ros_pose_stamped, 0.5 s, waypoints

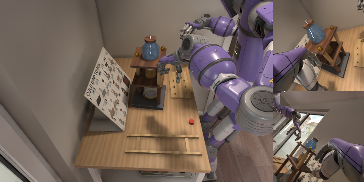R 236 -284 271, 57 53 -62, 45 43 78, 25, tips 15 27 125, 24 67 126, 7 66 125, -10 40 66. L 348 112 303, 1 1 -100, -71 70 0, 72, tips 15 -3 124, 24 -90 125, 6 -90 125, -10 -40 66. Base. Camera 425 774 827, 8 -73 -68, -100 -6 -5
right_pose: {position: {x: 0.2358, y: -0.2843, z: 0.2708}, orientation: {x: 0.359, y: 0.826, z: 0.397, w: 0.175}}
right_gripper: {position: 0.0246}
right_thumb: {thumb_x: 0.0148, thumb_y: 0.0268, thumb_z: 0.1246}
right_index: {index_x: 0.0237, index_y: 0.0667, index_z: 0.1259}
right_middle: {middle_x: 0.0067, middle_y: 0.0663, middle_z: 0.1252}
right_ring: {ring_x: -0.0100, ring_y: 0.0403, ring_z: 0.0656}
left_pose: {position: {x: 0.3483, y: 0.1124, z: 0.3028}, orientation: {x: -0.388, y: 0.922, z: 0.005, w: 0.006}}
left_gripper: {position: 0.0722}
left_thumb: {thumb_x: 0.0154, thumb_y: -0.0030, thumb_z: 0.1244}
left_index: {index_x: 0.0238, index_y: -0.0902, index_z: 0.1252}
left_middle: {middle_x: 0.0064, middle_y: -0.0903, middle_z: 0.1254}
left_ring: {ring_x: -0.0103, ring_y: -0.0404, ring_z: 0.0663}
base: {forward: 0.0000, left: 0.0000, turn_left: 0.000}

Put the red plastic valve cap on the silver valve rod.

right_gripper: {position: 0.0243}
right_thumb: {thumb_x: 0.0149, thumb_y: 0.0274, thumb_z: 0.1246}
right_ring: {ring_x: -0.0100, ring_y: 0.0403, ring_z: 0.0651}
left_pose: {position: {x: 0.2395, y: 0.1342, z: 0.1519}, orientation: {x: -0.245, y: 0.969, z: 0.002, w: 0.003}}
left_gripper: {position: 0.0727}
left_thumb: {thumb_x: 0.0154, thumb_y: -0.0031, thumb_z: 0.1244}
left_index: {index_x: 0.0238, index_y: -0.0904, index_z: 0.1252}
left_middle: {middle_x: 0.0063, middle_y: -0.0905, middle_z: 0.1255}
left_ring: {ring_x: -0.0103, ring_y: -0.0404, ring_z: 0.0655}
